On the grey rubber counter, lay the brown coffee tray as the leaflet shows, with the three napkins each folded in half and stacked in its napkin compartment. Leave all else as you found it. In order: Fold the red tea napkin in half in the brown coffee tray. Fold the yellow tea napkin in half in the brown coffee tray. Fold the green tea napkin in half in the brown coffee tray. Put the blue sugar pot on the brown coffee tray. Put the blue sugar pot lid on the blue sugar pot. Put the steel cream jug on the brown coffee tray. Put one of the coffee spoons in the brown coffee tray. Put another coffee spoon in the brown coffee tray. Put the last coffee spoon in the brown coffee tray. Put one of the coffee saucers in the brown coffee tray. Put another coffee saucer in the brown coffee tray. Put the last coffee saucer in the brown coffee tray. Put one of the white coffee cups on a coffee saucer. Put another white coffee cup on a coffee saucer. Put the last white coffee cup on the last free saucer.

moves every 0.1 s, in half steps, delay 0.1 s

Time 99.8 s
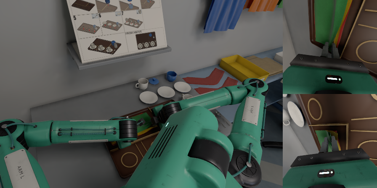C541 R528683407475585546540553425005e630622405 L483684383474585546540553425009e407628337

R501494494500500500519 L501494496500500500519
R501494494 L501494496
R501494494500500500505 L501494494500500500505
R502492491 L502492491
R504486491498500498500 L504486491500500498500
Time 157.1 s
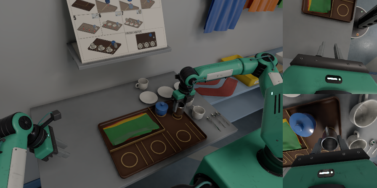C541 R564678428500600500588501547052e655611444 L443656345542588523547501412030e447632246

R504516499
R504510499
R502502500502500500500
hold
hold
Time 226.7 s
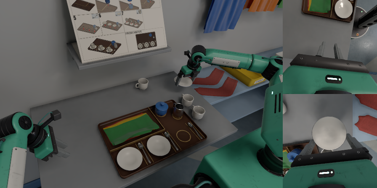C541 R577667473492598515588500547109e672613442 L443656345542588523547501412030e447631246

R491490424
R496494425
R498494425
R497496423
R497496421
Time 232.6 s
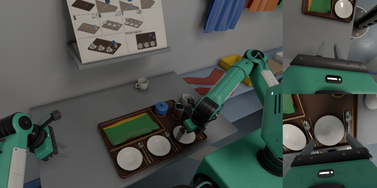C541 R570682390492599515588500547110e640608443 L443656345542588523547501412030e447631246

hold
R510488508500500500496
R517474521498500498489
R526462535496500499500e563484496
R532460544493500497494
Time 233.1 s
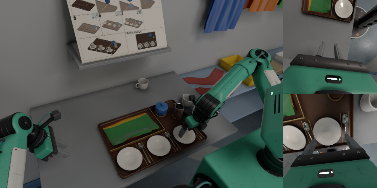C541 R572678393493599514588500547099e644607443 L443656345542588523547501412030e447631246

R538468549493500497500
R537478553495500497497
R538486561495500495500
R540490567493500495497
R540494569493500495500
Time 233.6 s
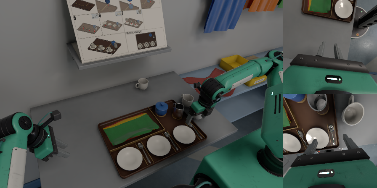C541 R581672407496600508588500547087e665607442 L443656345542588523547501412030e447631246

R538496569493502495496e561514488
R537496565493502495500e550510487
R533496558493500497500
R527502547495500497500
R520510536497500497500
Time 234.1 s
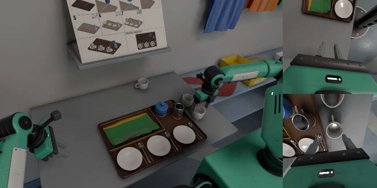C541 R590671424499600501588501547083e681611439 L443656345542588523547501412030e447632246

R513514522
R507516513
hold
hold
hold
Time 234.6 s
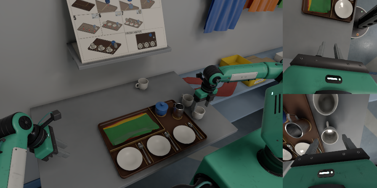C541 R592674429500600500589500547083e684614439 L443656345542588523547501412030e447632246

hold
R504512499500500500497
R504524499500500500495
R503530497
R503528497
R502528498
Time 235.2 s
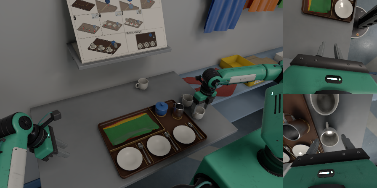C541 R592679428501600500589500546078e684616439 L443656345542588523547501412030e447632246

R502526500
R502516500
R502504500500500502497
hold
hold
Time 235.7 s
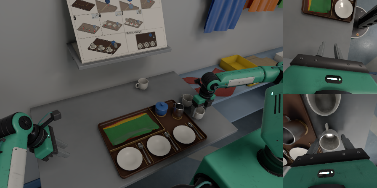C541 R592684428500600500589500546075e684619439 L443656345542588523547501412030e447632246

hold
hold
R504498499500500500496
hold
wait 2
R502500498500500500496
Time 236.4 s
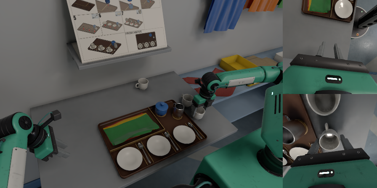C541 R592684428500600500589500546071e684619439 L443656345542588523547501412030e447632246

Re498492500
R502498500500500500497
hold
hold
R502500500500500500496
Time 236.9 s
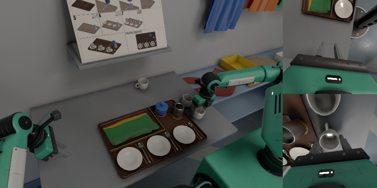C541 R592683428500600500589500546064e684618439 L443656345542588523547501412030e447631246

hold
R502500500500500500496
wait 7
R502488498
R502476498
R501466496
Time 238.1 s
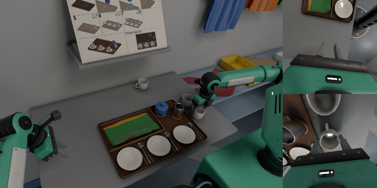C541 R592683428500600500589500546062e683617439 L443656345542588523547501412030e447631246

R503466493500502500500
R500470490500514500500
R499478486500528500500
R498486480500534500500
R495488477500536500500
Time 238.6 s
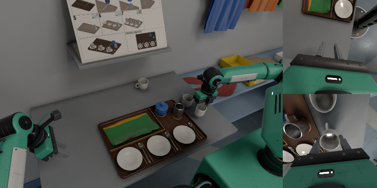C541 R592676426500600500593500537062e683614439 L443656345542588523547501412030e447631246

R494488473500536502500e488484501
R491490471500536502500
R491492471500536500500
R490494472500536500500
R488494474500536500500
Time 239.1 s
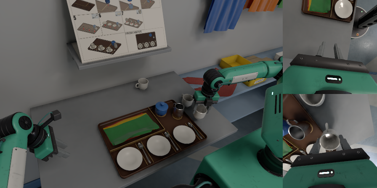C541 R590673419500600500600500505062e680611439 L443656345542588523547501412030e447631246

R488496474498536500500
R488496474498536500500
R486496474500536500500e474484504
R484496475500536500500e470480503
R482498475500536502500
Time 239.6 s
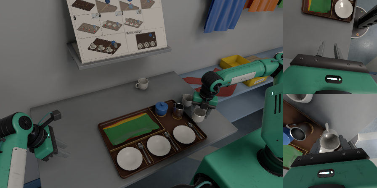C541 R586673413500600500596500472062e673608440 L443656345542588523547501412030e447631246

R480498476500536502500
R478498474500536500500
R478496474500536500500
R478496474500536500500
R476498475500536500500
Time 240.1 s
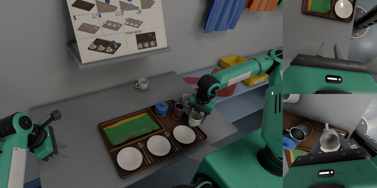C541 R580673406500600500581500442062e664604441 L443656345542588523547501412030e447631246

R476498477500536500500e459482499
R476498477500536502500e460480497
R476498477500536502500e462482496
R474498477500536500500
R474498477498536500500
